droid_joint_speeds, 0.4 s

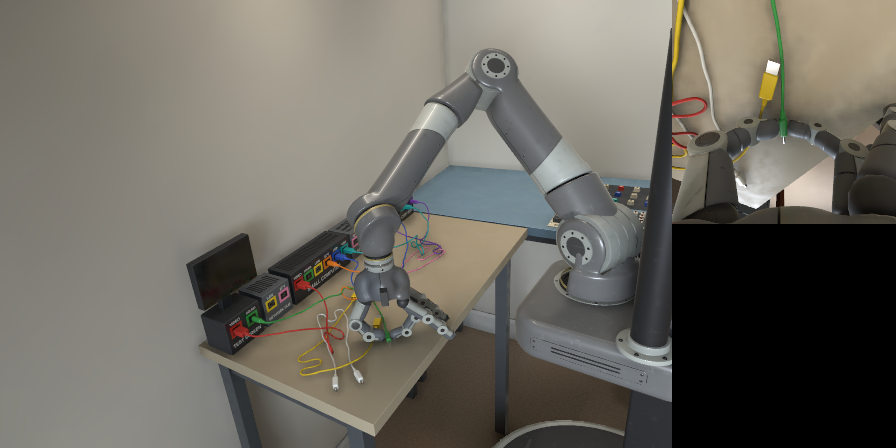R joints 23 40 76 124 -67 67 -157, 388 263 5, -1 -1 -100, -76 -65 2, 8, tips 0 -18 158, 30 124 157, 0 14 160, -30 125 157. Torso joints 606. Base. Camera -143 940 653, 63 -67 -40, -76 -64 -13

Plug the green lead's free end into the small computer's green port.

[0.19, -0.14, 0.19, -0.16, 0.18, 0.23, 0.03, 1.00, 0.000, 0.038, -0.021, 0.000, -0.027, 0.021, 0.000, -0.054, -0.038, 0.000, -0.028, 0.022, 0.000, 0.000, 0.000, 0.000]
